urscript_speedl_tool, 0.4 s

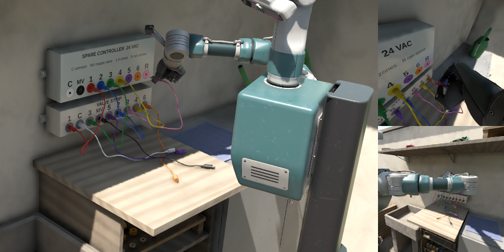R -46 639 1893, -43 88 19, 40 0 92, 1, tips 18 36 106, 18 58 107, 7 46 63, -10 43 56, -22 42 50. Base. Camera 864, 3 38 92, 100 -9 0

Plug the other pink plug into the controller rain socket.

speedl(in_tool([0.057, 0.111, 0.058, -0.27, 0.01, 0.54]), a=5)
rq_move(255)
set_thumb([0.000, 0.000, 0.000])
set_index([0.000, 0.000, 0.000])
set_middle([0.000, 0.000, 0.000])
set_ring([0.000, 0.000, 0.000])
set_little([0.000, 0.000, 0.000])
set_base([0.000, 0.000, 0.000])
